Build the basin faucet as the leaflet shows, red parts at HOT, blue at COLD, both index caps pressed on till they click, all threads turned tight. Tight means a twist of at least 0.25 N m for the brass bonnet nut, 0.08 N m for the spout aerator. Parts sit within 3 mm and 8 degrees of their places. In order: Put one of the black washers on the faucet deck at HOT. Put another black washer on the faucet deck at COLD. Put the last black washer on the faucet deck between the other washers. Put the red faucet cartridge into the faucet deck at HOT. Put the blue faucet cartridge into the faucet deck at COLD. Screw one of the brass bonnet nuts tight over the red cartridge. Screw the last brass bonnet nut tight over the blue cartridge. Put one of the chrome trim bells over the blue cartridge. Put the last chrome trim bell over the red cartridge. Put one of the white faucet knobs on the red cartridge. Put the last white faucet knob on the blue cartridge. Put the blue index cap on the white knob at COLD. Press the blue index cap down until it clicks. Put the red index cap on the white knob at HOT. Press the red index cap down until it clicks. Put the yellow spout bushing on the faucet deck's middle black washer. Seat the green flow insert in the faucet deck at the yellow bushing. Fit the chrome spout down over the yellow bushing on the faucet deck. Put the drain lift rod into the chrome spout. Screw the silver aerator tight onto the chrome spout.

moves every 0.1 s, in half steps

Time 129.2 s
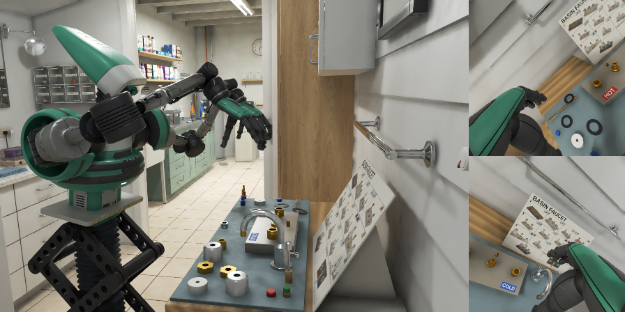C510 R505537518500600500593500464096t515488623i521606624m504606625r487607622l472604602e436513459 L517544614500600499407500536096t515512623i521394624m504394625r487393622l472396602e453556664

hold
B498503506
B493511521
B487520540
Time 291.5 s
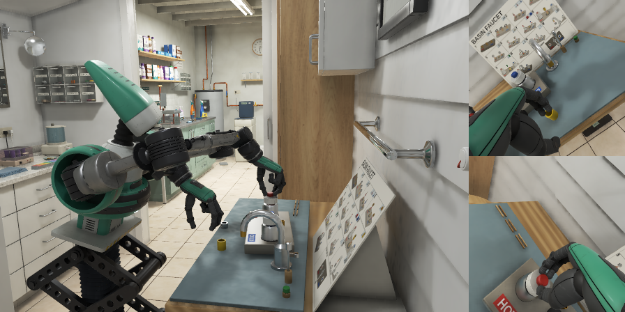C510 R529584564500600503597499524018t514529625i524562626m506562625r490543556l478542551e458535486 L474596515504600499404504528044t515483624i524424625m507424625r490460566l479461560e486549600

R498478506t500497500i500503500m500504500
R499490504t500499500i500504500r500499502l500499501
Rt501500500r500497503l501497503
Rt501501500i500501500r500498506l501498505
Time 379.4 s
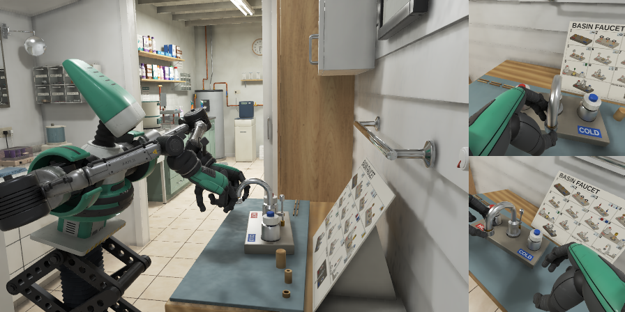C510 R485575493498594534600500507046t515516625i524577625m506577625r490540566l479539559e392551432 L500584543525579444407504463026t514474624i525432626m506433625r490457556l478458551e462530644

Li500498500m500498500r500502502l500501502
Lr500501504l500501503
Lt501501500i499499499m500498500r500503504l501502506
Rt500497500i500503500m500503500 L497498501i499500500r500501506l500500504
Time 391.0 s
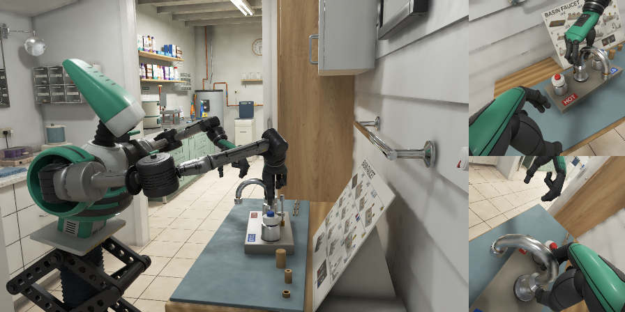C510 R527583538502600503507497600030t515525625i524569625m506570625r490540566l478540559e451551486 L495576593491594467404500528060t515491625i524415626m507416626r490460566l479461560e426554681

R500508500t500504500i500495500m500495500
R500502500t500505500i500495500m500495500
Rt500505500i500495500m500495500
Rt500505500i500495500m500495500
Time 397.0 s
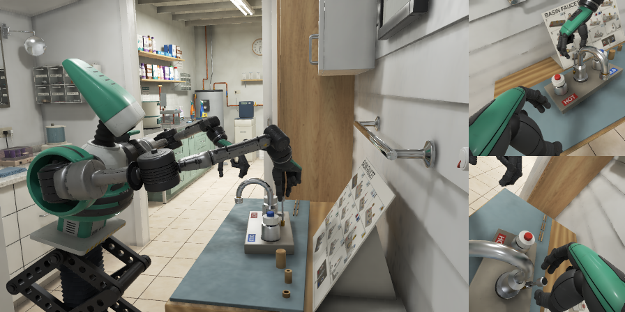C510 R537580537502600503540496591036t515522624i523572625m506573625r490540566l479539560e451549489 L495576593491594467404500528060t515491625i524415626m507416626r490460566l479461560e426554681

R512500509
R507500509
R503498510
R501500509
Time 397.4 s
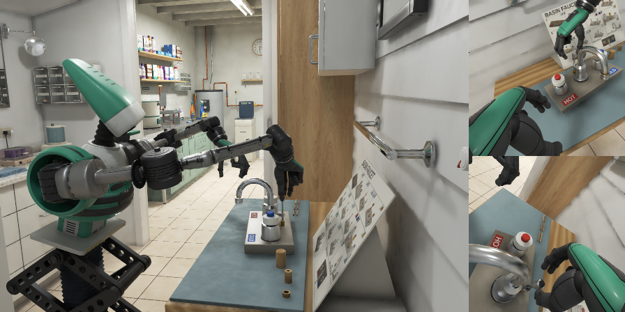C510 R538580539502600503540497591036t515522624i523572625m506573625r490540566l479539560e452548493 L495576593491594467404500528060t515491625i524415626m507416626r490460566l479461560e426554681

R501500507
R501500507
hold
hold
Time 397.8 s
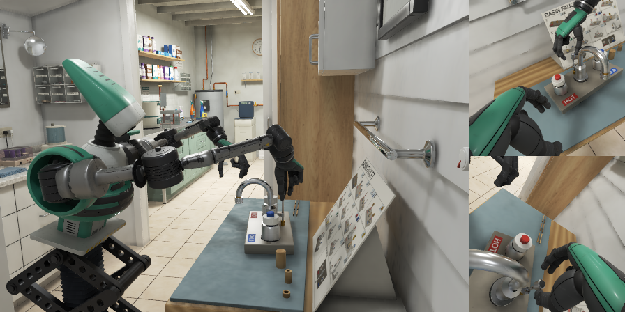C510 R539580540502600503540497591036t515522624i523572625m506573625r490540566l479539560e452548495 L495576593491594467404500528060t515491625i524415626m507416626r490460566l479461560e426554681

hold
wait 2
R499498493t500493500i500506500m500506500
R496492488500502500500i500507500m500507500
R497468486503512503500
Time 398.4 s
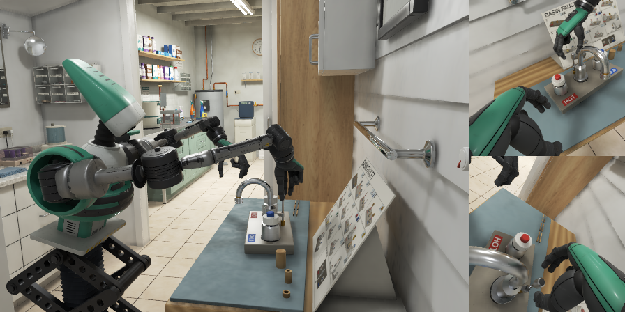C510 R538579539502600503541497591045t515517624i524577625m506577625r490540566l479539560e452548493 L495576593491594467404500528060t515491625i524415626m507416626r490460566l479461560e426554681

R496442488505522504500
R493432469509530506500e484468453
R487440447508534507500
R480460421510538508500
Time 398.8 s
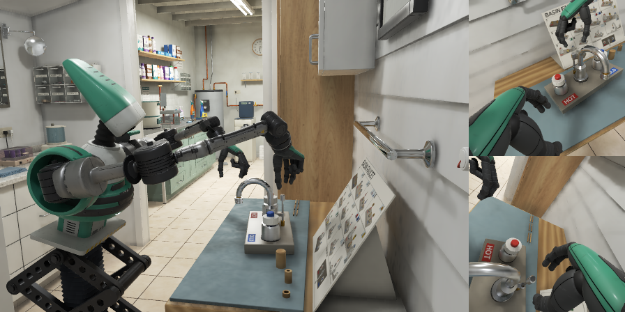C510 R537568533499600508557494582049t515515624i524579625m506579625r490540566l479539560e449543485 L495576593491594467404500528060t515491625i524415626m507416626r490460566l479461560e426554681

R472476407510538508500
R459492404512538509500e445498385
R445498416512536509500
R431506430510536508500
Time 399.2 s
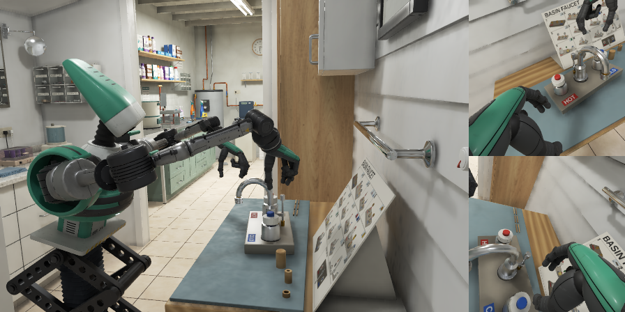C510 R529565515496599516577493563049t515515624i524579625m506579625r490540566l479539560e439542463 L495576593491594467404500528060t515491625i524415626m507416626r490460566l479461560e426554681

R422512443510536508500
R412518450510538508500
R406522454509538510500
R404522455509536510500
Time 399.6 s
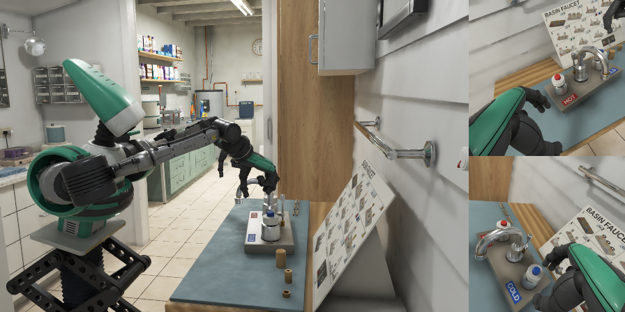C510 R512568505496597524591494540049t515515624i524579625m506579625r490540566l479539560e420544444 L495576593491594467404500528060t515491625i524415626m507416626r490460566l479461560e426554681

R403522457509536510500e398512442
R403522457510536508500e396514452
R409522459510534508500e401518463
R425518466508526507500
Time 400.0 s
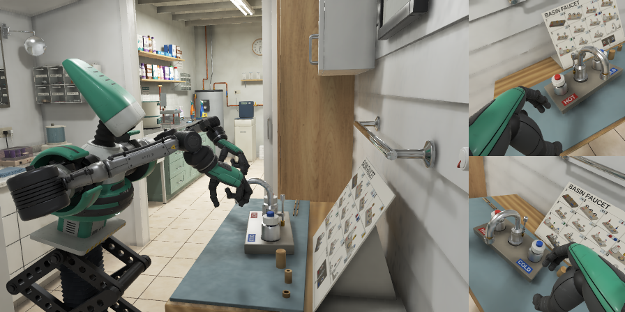C510 R492573496498595532599497515049t515515624i524579625m506579625r490540566l479539560e399548434 L495576593491594467404500528060t515491625i524415626m507416626r490460566l479461560e426554681

R447514477506518507500
R474506490502510505500
R493502497
hold
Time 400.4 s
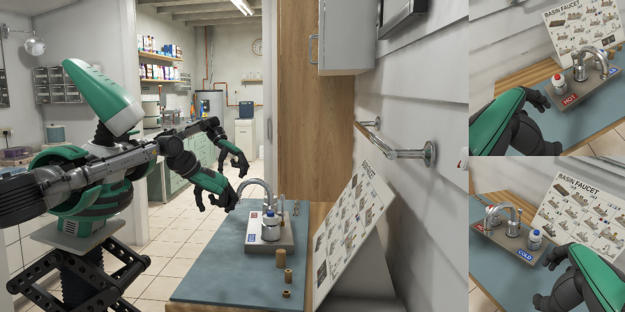C510 R485575493499594534600499506049t515515624i524579625m506579625r490540566l479539560e392550432 L495576593491594467404500528060t515491625i524415626m507416626r490460566l479461560e426554681

hold
hold
hold
hold
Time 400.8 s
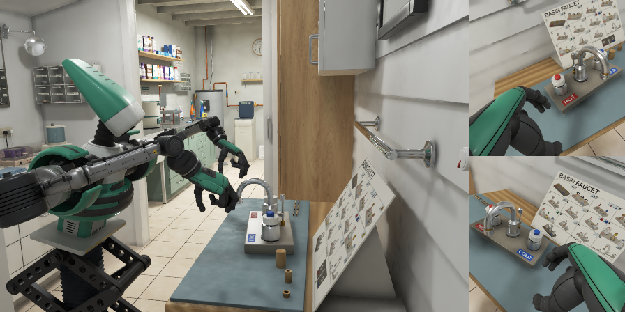C510 R485575493498594534600500507049t515515624i524579625m506579625r490540566l479539560e392550432 L495576593491594467404500528060t515491625i524415626m507416626r490460566l479461560e426554681

hold
hold
hold
hold
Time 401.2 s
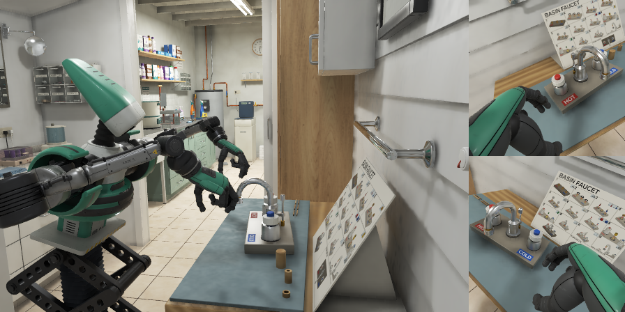C510 R485575493498594534600500507049t515515624i524579625m506579625r490540566l479539560e392550432 L495576593491594467404500528060t515491625i524415626m507416626r490460566l479461560e426554681

done
